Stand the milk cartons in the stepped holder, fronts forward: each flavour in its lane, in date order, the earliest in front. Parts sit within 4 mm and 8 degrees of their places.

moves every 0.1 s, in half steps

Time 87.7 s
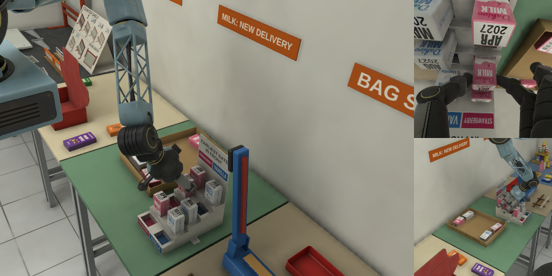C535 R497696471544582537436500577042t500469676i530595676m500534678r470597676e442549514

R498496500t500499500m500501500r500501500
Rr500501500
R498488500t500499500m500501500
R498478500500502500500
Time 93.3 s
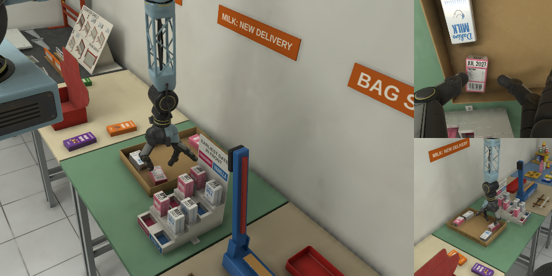C535 R475713513499600500589501545055t500460676i530622659m500538678r470624657e465529502

R462484514508500484500
Rt500499500
R502500500t500499500
Rt500499500
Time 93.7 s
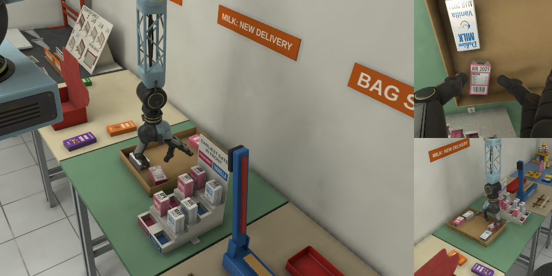C535 R471711515506600503589493545055t500460676i530622659m500538678r470624657e461527504

Rt500501500
Rt500501500
R500502500
R498502500
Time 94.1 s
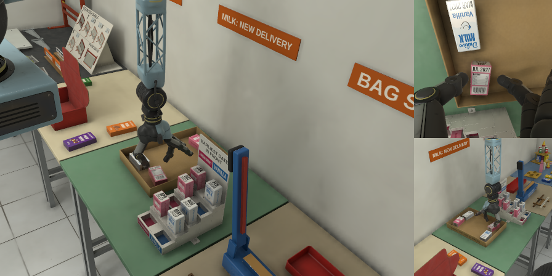C535 R471711515506600503589493545055t500460676i530622659m500538678r470624657e461527504

hold
hold
hold
R502510498500504498500
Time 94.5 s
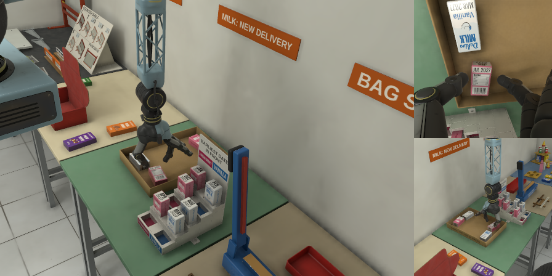C535 R470711515506600503589493545055t500460676i530622659m500538678r470624657e461527504

R504520498500508498500
R502526498
R502526500
R500522498
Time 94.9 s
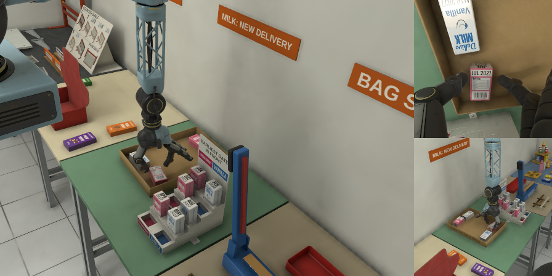C535 R471717515507600503591493542055t500460676i530622659m500538678r470624657e461532505

R502518500502502500500
R504518502
R504518502
R500516502
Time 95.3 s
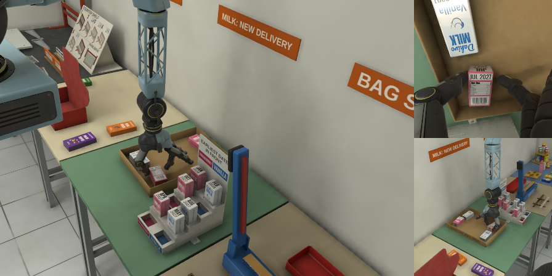C535 R471721515507600503591493541055t500460676i530622659m500538678r470624657e463536504

R500514500t500499500
R502510500
hold
hold
hold
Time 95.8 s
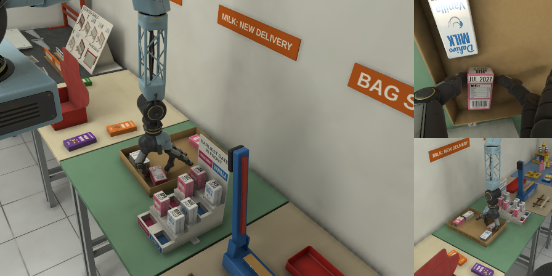C535 R471722515507600504591492541056t500459676i530622659m500538678r470624657e463538504

Rt500501500
hold
R502498498
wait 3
Ri500502498m500497500
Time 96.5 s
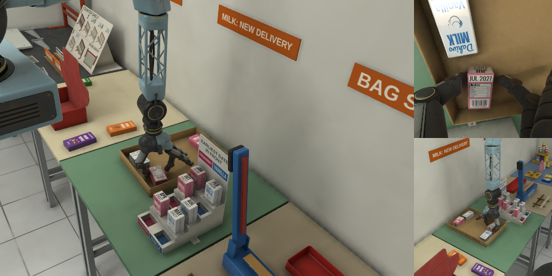C535 R472722515507600504591492541056t500459676i530622659m500538678r470624657e463538504

Rm500495500
Rt500499500m500495500
Rt500499500i500503497m500495500
Rt500501500m500495500
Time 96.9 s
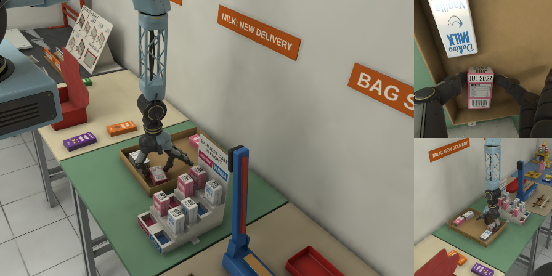C535 R472722515507600504591492541050t500459676i530621660m500532678r470624657e463538504

Rm500499500
Rt500505499i500502499m500495499r500497503
Rt500506499i500498502m500495498r500493506
Ri500495504m500494498r500493506
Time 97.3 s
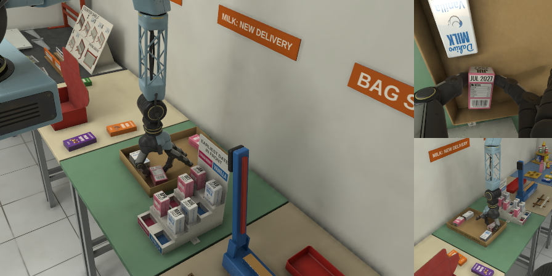C535 R472722515507600504591492541044t500462675i530621661m500529677r470620661e463538504

Rt500505499i500493506m500495499r500492506
Ri500494505r500492506
Ri500495504r500492506e500500500
Rt500504500i500497502m500495499r500492505e506498496
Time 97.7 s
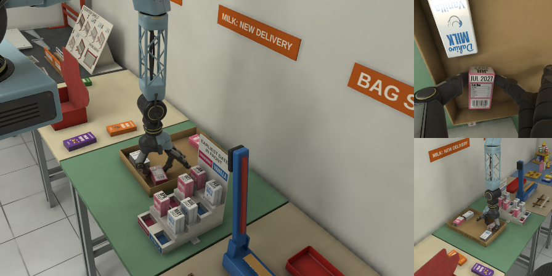C535 R472722515507600504591492541043t500462675i530614666m500529677r470611668e463538504

Rr500494504e510498494
Re514502492
Rm500494499r500495503e516498490
R500500500t500504499r500497502e516500490
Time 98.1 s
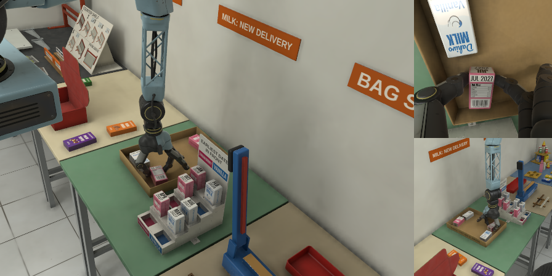C535 R472722515507600503591492541043t500463676i530609670m500529677r470605671e466538503

Re516500490
Re522502486
Re522504486
Re524502484
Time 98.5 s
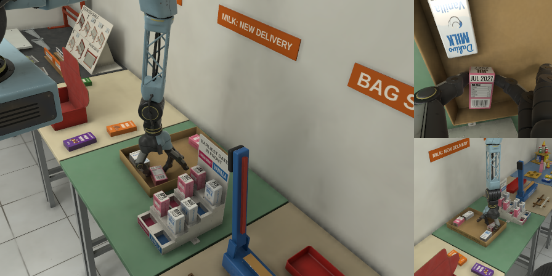C535 R472722515507600503591492541043t500463676i530608670m500529678r470604672e470538500

Re530506480
Re532506478
Re536506474
Re542506468
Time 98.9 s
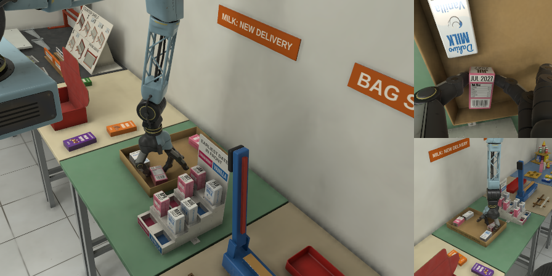C535 R472722515507600503591492541043t500463676i530608670m500529678r470604672e476539496

Re546512464
R500492500e534500472
R500480500e510484490
R500460500e500462496
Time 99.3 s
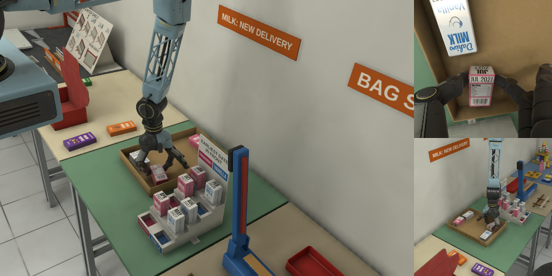C535 R472720515507600503591492541043t500463676i530608670m500529678r470604672e482539490

R498442500e490442500
R500422500e484422500
R500412498e474408502
R500412498494496498500e466412506
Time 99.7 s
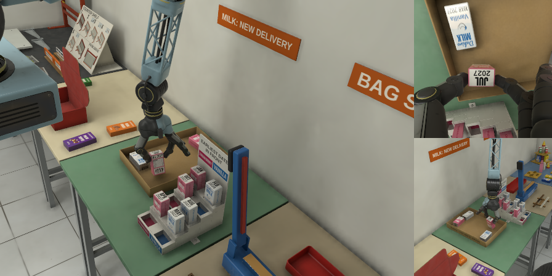C535 R472703515507600504591492541043t500463676i530608670m500529678r470604672e480524489

R500422492488488496500e450420516
R502434486482480492500e454434514
R504442482478476488500
R504452476474474486500
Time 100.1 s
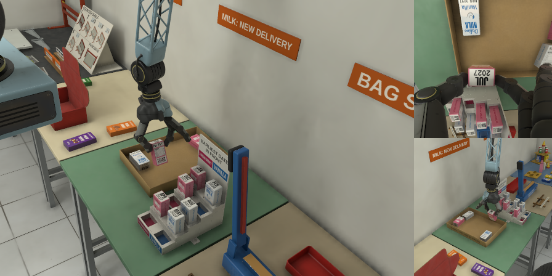C535 R473689512514599492583492555043t500463676i530608670m500529678r470604672e472509491

R506458472474472484500
R506464472476472482500
R506468472478472480500e440480532
R508472470478472480500e426484540
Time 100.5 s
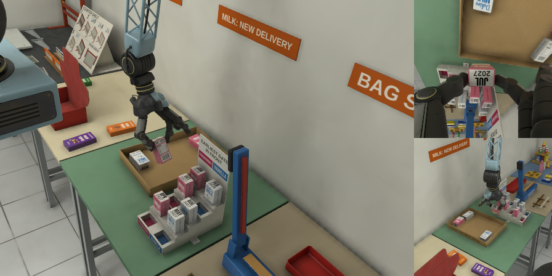C535 R475682506529594481569493572043t500463676i530608670m500529678r470604672e465504495

R508472470480472480500
R508472468482472478500
R508476464482472476500
R508478464484472474500
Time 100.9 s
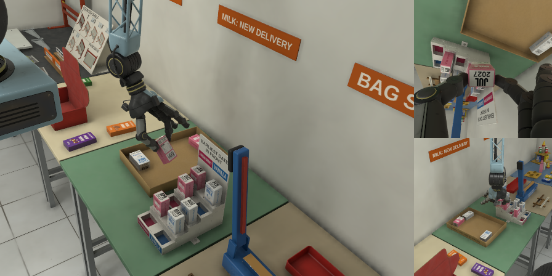C535 R477676499547585477552494585043t500463676i530608670m500529678r470604672e451502501

R508478466484472474500
R508480464486472474500
R508480464488472474500
R508482464490472472500
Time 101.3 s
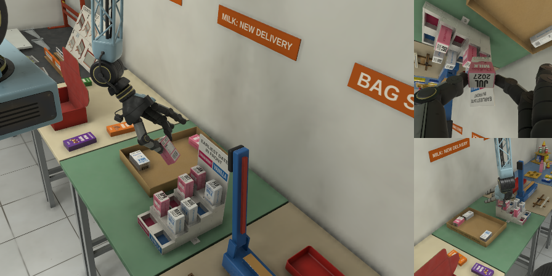C535 R479671491566573482532494595043t500463676i530608670m500529678r470604672e437504508

R508482464490472472500
R506484464492472472500
R508484464494472472500
R508486464496472472500
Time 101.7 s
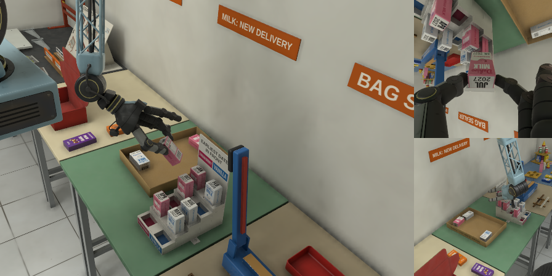C535 R481667484581558494511495599043t500463676i530608670m500529678r470604672e425513514

R508486464496472470500
R510486464498472470500
R508486466500474474500
R508488472502478478500
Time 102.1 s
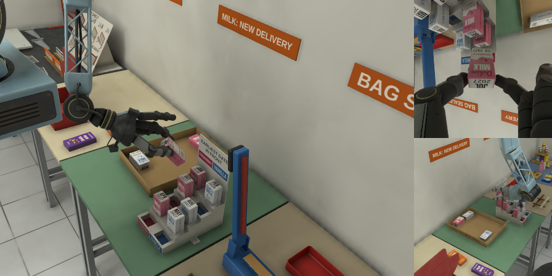C535 R483664478590543509492495600043t500463676i530608670m500529678r470604672e414529519

R506490476502482482500
R504494486500488488500
R500498494500496494500
hold
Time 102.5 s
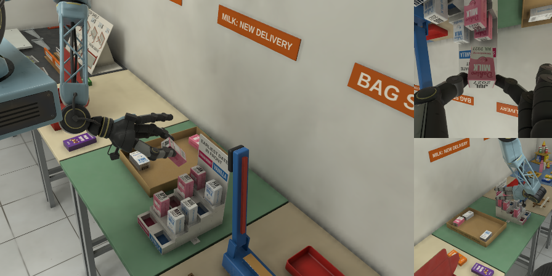C535 R484663476592535517483496598043t500463676i530608670m500529678r470604672e409538521

hold
R502506490498492508500
R502512480496482516500t500507499i500503497m500490497
R502518472492476522500t500508498i500502499m500487496r500498501e532512498
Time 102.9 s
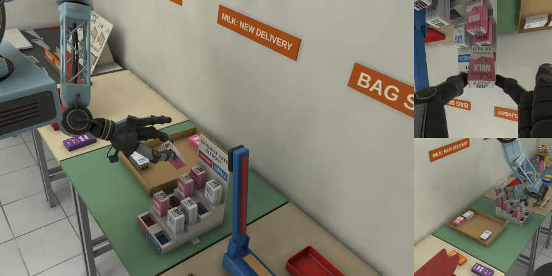C535 R484665473588542524475496597042t500463676i530607671m500528678r470604672e411540521

R502522470490474524500t500509498i500501499r500497501e546514496
R502524470490474526500r500497502e546514496
R504526470490472528500r500496502
R506528474488472526500i500496502r500496502
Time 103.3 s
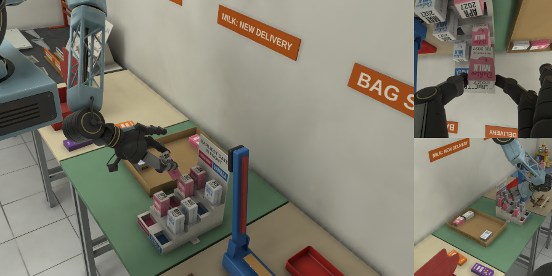C535 R484671467572560536458497590041t500464675i530609670m500528677r470600674e420543520

R508530478486472524500i500494503m500487497r500498501
R514536488486474522500i500494504r500498501
R518540494486478520500i500494503r500498501
R518550500490484516500
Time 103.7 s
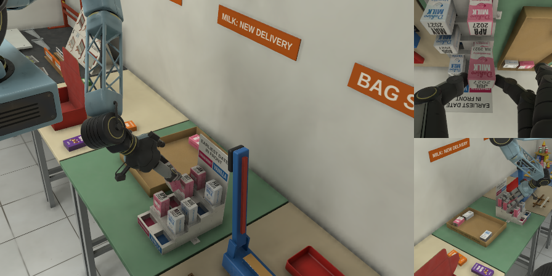C535 R486679465555573540443498582041t500463675i530601674m500528678r470597676e429547518

R514552500494490510500
R508534502496494506500i500497501r500499500
R502510502498498502500i500496502r500499500
R500500498
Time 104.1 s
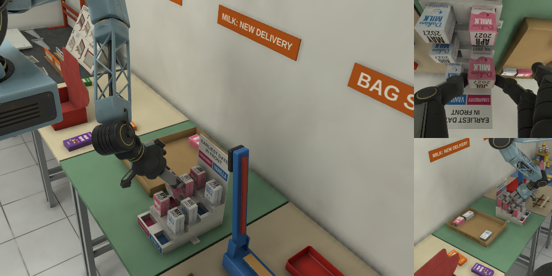C535 R488685466551576541440497580041t500463675i530597675m500528678r470596676e432552517

Ri500497501m500487496r500499500
hold
hold
R502512502500500504500
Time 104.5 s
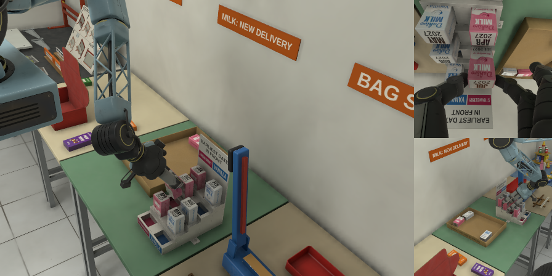C535 R488686466551576541440497580041t500463675i530594676m500528678r470595676e432552517

R504526506500500506500
R504534504
R502532502
R498528500
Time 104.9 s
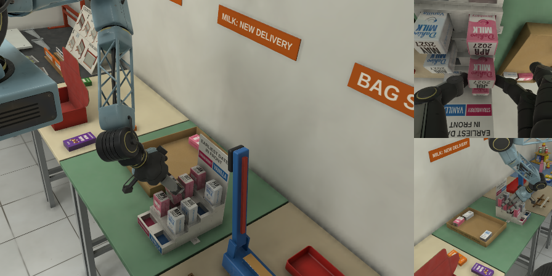C535 R488693466549577541440496580041t500463675i530594676m500528678r470595676e434556517

R498524498
R496514496
R494506496498500502500
R500510502494500508500
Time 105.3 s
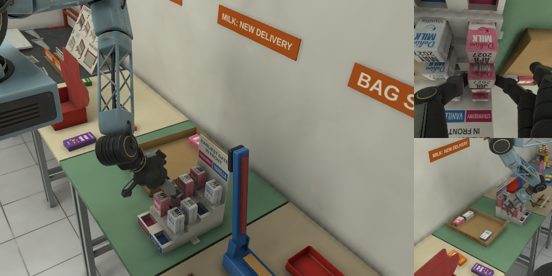C535 R487696466548578540440496580041t500463675i530594676m500528678r470595676e434559516

R510516508488500516500
R518520512486500520500
R518518510486500518500
R510510506490500512500
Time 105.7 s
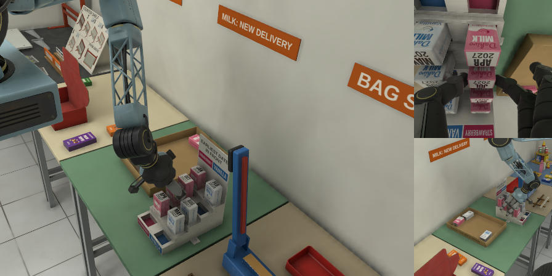C535 R491700468538587533440496580041t500464675i530594676m500528678r470595676e439552515

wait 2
R500500500
Rt500506499m500490497
Rt500502500m500497499
R500498500t500499500m500501500
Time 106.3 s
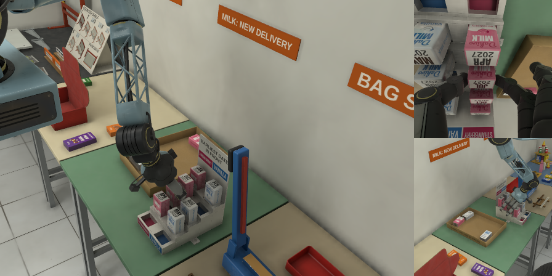C535 R490700468537587531440496580042t500463676i530594676m500528678r470595676e440550515

R502498498
R504496496t500499500
R504488496t500499500m500500499
R502478496t500497500m500502500
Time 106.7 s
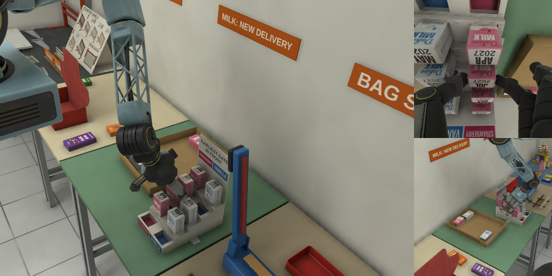C535 R491699467537587532441496580046t500462676i530594676m500530678r470595676e441549515

R498458500t500494500i500510495m500507500r500510495
R492442504t500495500i500519489m500509500r500519489
R488442522500504500500t500498500i500520489m500507500r500520488
R486454542500506500500t500501500i500519487m500503500r500519488
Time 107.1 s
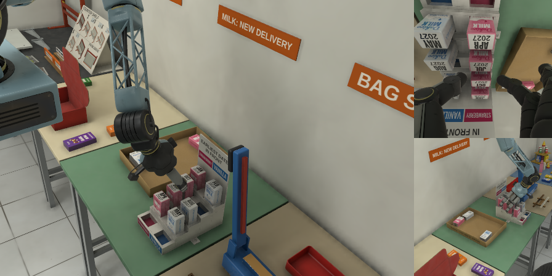C535 R490689469537587531441496581058t500457676i530610668m500538678r470610667e439538515

R490470572502506502500t500502500i500512491r500513491
R498484594502506504500t500502500i500508493r500508494
R508498606502506504500t500502500i500505496r500504497
R516508610504504506500e486464498
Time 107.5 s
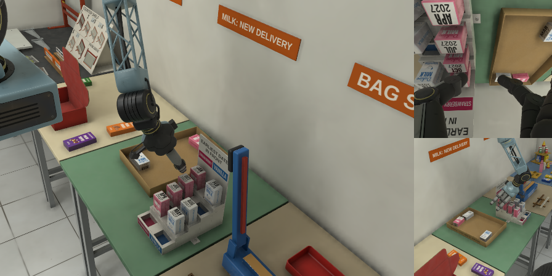C535 R489685487537588531445494583057t500459676i530623658m500539678r470624658e432524515

R522514608504504506500e500478496
R530518604504504506500r500501499
R538520602506502506500r500502498
R544520600506500506500
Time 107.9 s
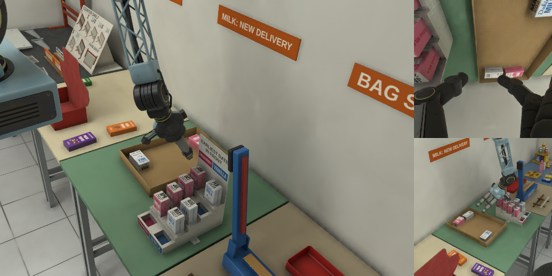C535 R495689510534588533448489584056t500459676i530625657m500539678r470623659e435521514

R550522596506502506500
R552524594506500506500
R554524592506500506500
R556524592506500506500
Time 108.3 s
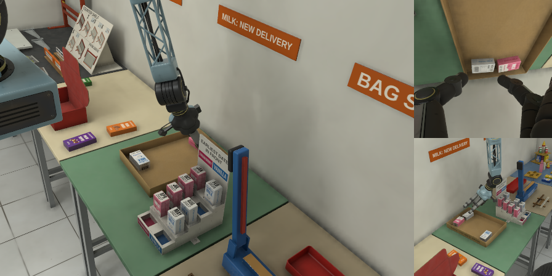C535 R505693528531588535448485584056t500460676i530624657m500539678r470623659e446524511

R558526590506500508500
R558528590506498508500
R556530586506498506500
R550536576506498506500
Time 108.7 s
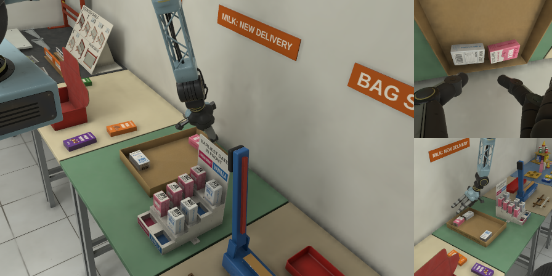C535 R518700549526588539449479584056t500460676i530624657m500539678r470623659e462531504

R534538554
R520538530504500502500
R506524512r500503497
hold
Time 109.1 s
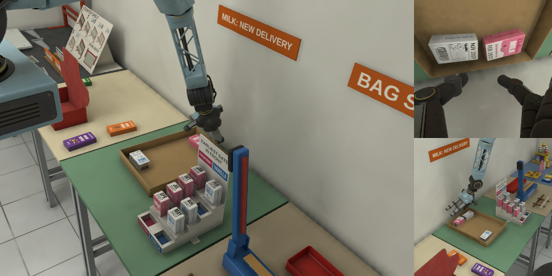C535 R524708558525588540450476583056t500460676i530624657m500539678r470623659e470541500

hold
hold
hold
hold
R498500500
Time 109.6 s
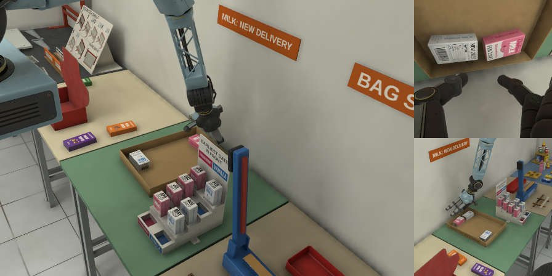C535 R524708558525588541450476583056t500460676i530624657m500539678r470622659e470541500

hold
hold
hold
R500520496
R500538492
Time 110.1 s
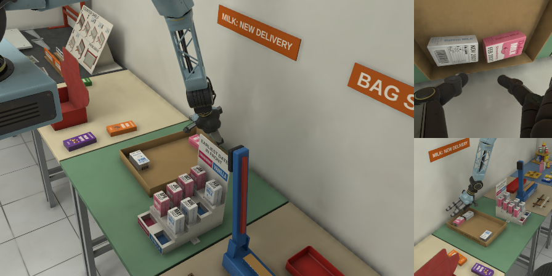C535 R523709557525588541449476583056t500460676i530624657m500539678r470622659e470542500

R500540494
R500526498
R498516498
R494508496
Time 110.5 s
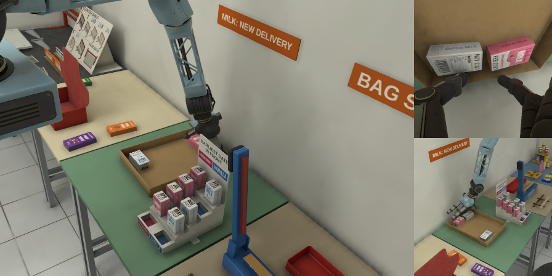C535 R523715557525588541449476583055t500460675i530624657m500539678r470622659e470548500

R480506488
R466506480
R456504474t500498501
R458504472
